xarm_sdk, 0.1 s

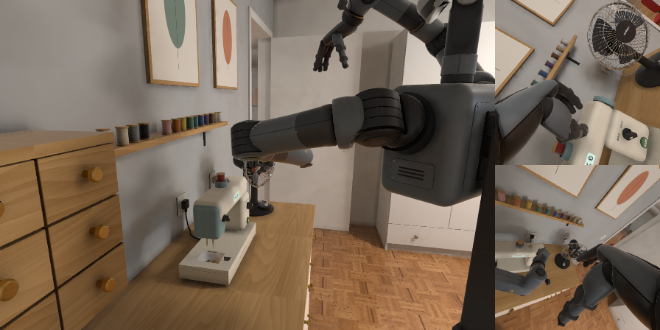R 438 -5 681, 0 0 -100, 100 0 0, 96, tips 17 -13 122, 29 106 124, 6 107 125, -18 107 121. L 663 138 316, 37 42 -83, -91 -4 -42, 31, tips 17 -23 123, 26 -70 125, 6 -70 124, -13 -40 67. Camera -319 765 585, 84 -50 -22, -51 -86 -1
right.set_servo_cartesian([438.0, -5.2, 681.2, 180.0, 0.0, 90.0])
right.set_gripper_position(850)
right.move_thumb(16.8, -12.7, 121.9)
right.move_index(29.1, 105.9, 123.5)
right.move_middle(5.6, 107.0, 124.6)
right.move_ring(-18.0, 106.8, 121.1)
left.set_servo_cartesian([662.6, 137.7, 315.8, -153.3, 21.2, -77.0])
left.set_gripper_position(272)
left.move_thumb(17.0, -23.0, 123.4)
left.move_index(25.6, -70.0, 124.9)
left.move_middle(5.6, -70.4, 124.0)
left.move_ring(-13.1, -40.3, 66.8)

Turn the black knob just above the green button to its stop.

right.set_servo_cartesian([438.1, -4.8, 681.2, 180.0, 0.0, 90.0])
left.set_servo_cartesian([650.2, 115.6, 300.9, -147.2, 27.0, -77.5])
left.set_gripper_position(274)
left.move_thumb(17.1, -23.1, 123.4)
left.move_index(25.5, -69.9, 124.9)
left.move_middle(5.6, -70.4, 124.1)
left.move_ring(-13.3, -40.3, 66.9)
